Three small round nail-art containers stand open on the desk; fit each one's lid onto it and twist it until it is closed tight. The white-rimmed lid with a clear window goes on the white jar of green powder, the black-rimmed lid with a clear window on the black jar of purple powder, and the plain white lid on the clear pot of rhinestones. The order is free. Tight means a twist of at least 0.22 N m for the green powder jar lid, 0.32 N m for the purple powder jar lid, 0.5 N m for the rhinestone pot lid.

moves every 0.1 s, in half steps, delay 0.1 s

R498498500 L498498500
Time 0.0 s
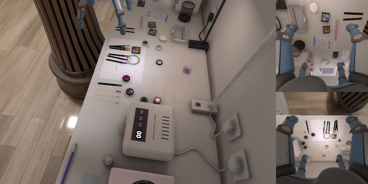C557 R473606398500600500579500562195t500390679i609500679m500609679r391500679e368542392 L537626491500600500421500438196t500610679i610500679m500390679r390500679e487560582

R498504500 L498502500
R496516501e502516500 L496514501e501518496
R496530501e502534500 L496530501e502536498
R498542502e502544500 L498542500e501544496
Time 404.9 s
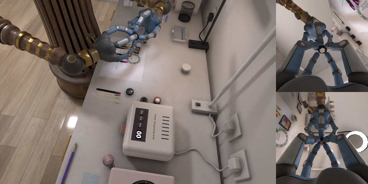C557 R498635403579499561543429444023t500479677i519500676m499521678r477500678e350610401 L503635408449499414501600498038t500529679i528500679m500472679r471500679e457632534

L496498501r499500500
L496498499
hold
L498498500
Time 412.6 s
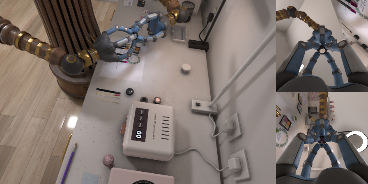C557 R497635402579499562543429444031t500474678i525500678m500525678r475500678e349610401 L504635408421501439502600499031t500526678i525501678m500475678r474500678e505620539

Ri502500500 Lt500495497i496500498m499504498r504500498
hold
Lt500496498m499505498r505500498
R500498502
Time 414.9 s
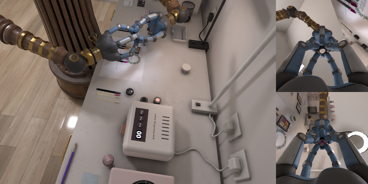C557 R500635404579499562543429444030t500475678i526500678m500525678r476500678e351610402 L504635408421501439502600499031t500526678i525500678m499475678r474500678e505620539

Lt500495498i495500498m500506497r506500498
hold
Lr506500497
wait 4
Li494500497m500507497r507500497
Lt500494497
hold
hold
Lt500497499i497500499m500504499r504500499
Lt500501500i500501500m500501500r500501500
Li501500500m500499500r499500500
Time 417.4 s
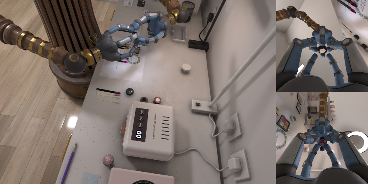C557 R500635404579499562543429444030t500475678i526500678m500525678r476500678e351610402 L504635408421501439502600499055t500537678i538500678m500462679r462500679e505620539

L508498509
Ri491499496m501491496 L513498512t500501501
L516498515
L518498519
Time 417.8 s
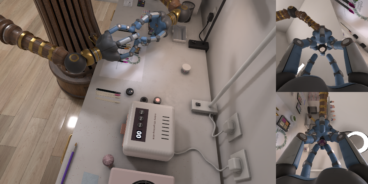C557 R500635404579499562543429444030t500475678i526500678m500525678r476500678e351610402 L506635410421501439502600499056t500538679i538500678m500462679r462500679e505620540

L518498517
L516498515
L510498510
hold
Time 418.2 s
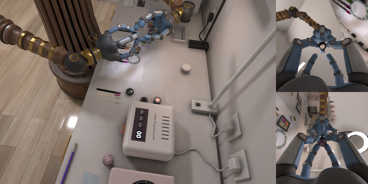C557 R500635404579500562543429444030t500475678i526500678m500525678r476500678e351610402 L510635413421501439502600499056t500538679i538500678m500462679r462500679e506620541

Rm502491496r505500498
hold
hold
hold
R496500501498500502500
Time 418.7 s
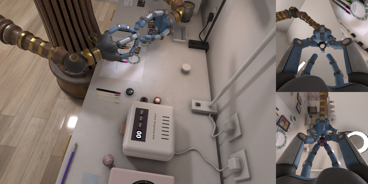C557 R500635404579500562543429444030t500475679i526500678m500525678r475500678e351610402 L511635413421501439502600499056t500538679i538500678m500462679r462500679e506619541

R496502499497500503500
R493502495493500506500 L498500502502500500500
R490504494491500508500e491482477 L500500502503500497500
R488506492490500508500e488476472 L500500502507500492500
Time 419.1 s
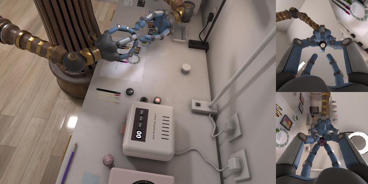C557 R499636403579504561545429447030t500475679i526500678m500525678r475500678e350609400 L511635413421502439502600500056t500538679i538500678m500462679r462500679e506619541

R488506490488500511500e489474470 L502500502508500490500
R489508486485500514500 L504500501510498490500
R489510486481498514500 L506502501514498487500e524486509
R488512484476498513500 L506504499515500483500
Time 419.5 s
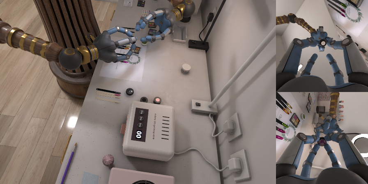C557 R496639401578518560552428454030t500475679i526500678m500525678r475500678e346604394 L512636413422512439509599507056t500538679i538500678m500462679r462500679e508618542

R488514484472496514500 L508504498518500480500
R490516482471496517500 L510506498520498479500
R491514479469494517500e508434443 L514506497522498477500
R491516479469492517500e516428441 L518506496526498476500
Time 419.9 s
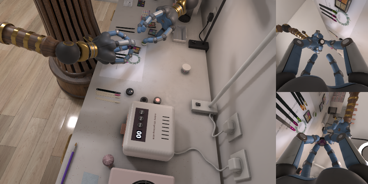C557 R494643396573538557561426471030t500475679i526500678m500525678r475500678e344594385 L514638412426532441524595521056t500538679i538500678m500462679r462500679e514615545

R492516481469492517500e521430446 L520508496525498474500
R494516481467492517500 L521508493525498474500
R496514482467490517500 L521508491527496474500
R496514482469488519500 L525508491525496472500
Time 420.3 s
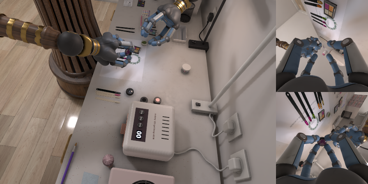C557 R493648391563560549571430493030t500475679i526500678m500525678r475500678e348579373 L519641411435556449540583539056t500538679i538500678m500462679r462500679e524608544

R498514482471488518500 L526510488525496472500e553452472
R499514484471488517500 L530510487525494474500e552448464
R501514484471486517500m501491496r505499498 L532510487525494474500
R499514486471484518500e569436477 L534512487525494472500
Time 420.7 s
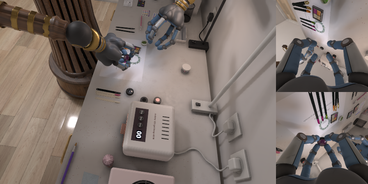C557 R492652387550577539579441515030t500475679i526500678m500525678r475500678e357564365 L526645408450577460553564555056t500538679i538500678m500462679r462500679e535598539

R501514485472484520500 L537512484525494472500
R501514485472486520500 L541512481525494474500
R501514485474484520500 L545514480525494472500
R503514487474484522500 L549514479525494472500
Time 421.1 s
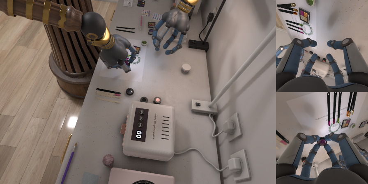C557 R492656383534590526584458535030t500475679i526500678m500525678r475499678e371551361 L536649405468591475561540568056t500538679i538500678m500462679r462500679e542587528

R502516489476484522500 L554514476523492473500
R504514489478484521500t501508496i490499496m501490495r506499497e578470512 L562514472521492473500e509446418
R502514489479484519500t500507497i491499497m501491496r505500498e575476515 L565514472519494475500
R504514491481486518500 L562510474516494478500
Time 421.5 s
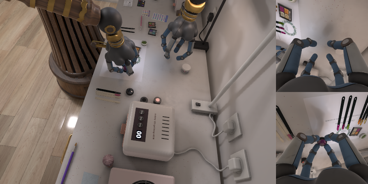C557 R493660379517598513583479551030t500475679i525500678m499525678r475499678e386543362 L550653399488599490563515576056t500538679i538500678m500462679r462500679e546576512

R503516495485488517500i491499496 L555508478511494483500
R503514495487490515500 L549504481508496488500
R502516498488492511500 L542504485505498493500
R500520500491494508500 L534502488503500495500
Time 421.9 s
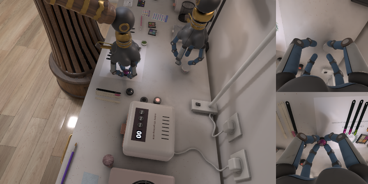C557 R493664377504600504580495560030t500475679i525500679m499525678r475499679e399541366 L563655395498600499561502579056t500538679i538500678m500462679r462500679e544569499

R500522498493496508500 L527500490501500496500
R500516500 L517500492
R498510500 L509500496
R497508503 L504498499
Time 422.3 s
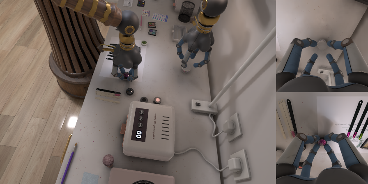C557 R493669377499600500578500562030t500475679i525500679m499525678r475499679e404543369 L569655393500600500561500579056t500538679i538500678m500462679r462500679e543566493

R498506502
hold
R498500500e509500504
Re509502504
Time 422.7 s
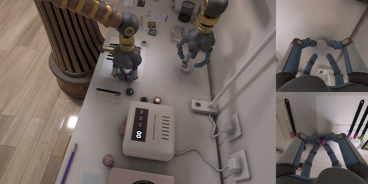C557 R493670377500600500578500562030t500475679i525500679m499525678r475499679e405544369 L569655392500600500561500579056t500538679i538500678m500462679r462500679e542566493

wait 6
L496496501
hold
hold
hold
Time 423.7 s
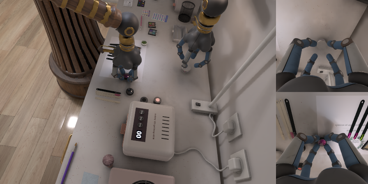C557 R493670377500600500578500562030t500475679i525500679m499525678r475499679e405543369 L569655392500600500561500579056t500538679i538500678m500462679r462500679e542566493

Rt500504498i495499498m501496498r502500499 Lt500505500i506500500m500494500r494500500
R498500502t500500499i499500500m500499500r501500500 Lt500506500
Rt500499500i501500500m500501500r499500500
Rt500498500i502500500m500502500r498500500
Rt500498500i502500500m500502500r497500500
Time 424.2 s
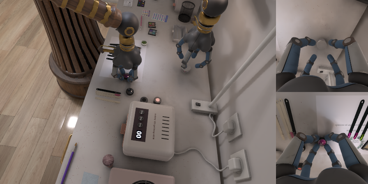C557 R493670377500600500578500562033t500474679i527500679m499526679r474499679e405543369 L569655392500600500561500579068t500544679i543500678m500457679r457500679e542566493

Rt500497500i503500500m500503500r497500500
Rt500492500i508500500m500508500r492500500
Rt500487500i513500500m501514500r487501500
Rt500488500i513500500m501513500r487501500
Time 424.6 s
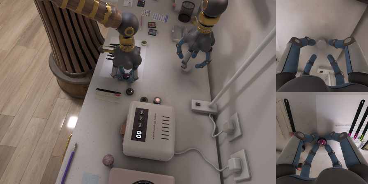C557 R493670377500600500578500562044t500468679i532500679m499531678r469499679e405543369 L569655392500600500561500579068t500544679i544500678m500456679r456500679e542566493

Rt500492500
hold
hold
L498500500500498500500
L496502501500494500500
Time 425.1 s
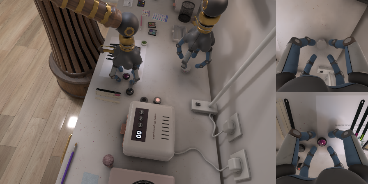C557 R493670377500600500578500562065t500457679i543500679m500542678r458500679e405543369 L569655392500600500561500579068t500544679i544500678m500456679r456500679e542566493

L492506502500492500500
L490510502500488500500
R498496500 L490514502500486498500
R498490500 L492520500500488498500
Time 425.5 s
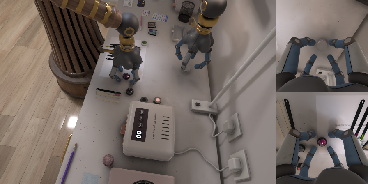C557 R493670377500600500578500562066t500457679i543500679m500542678r458500679e405543369 L568657392500600500556500583068t500544679i544500678m500456679r456500679e542568492

R496478501 L494524501500490500500
R496468501502500498500 L494524501500494500500
R494462499505498493500 L494522501500496500500
R489458498510496488500e457486479 L496518501e488498484
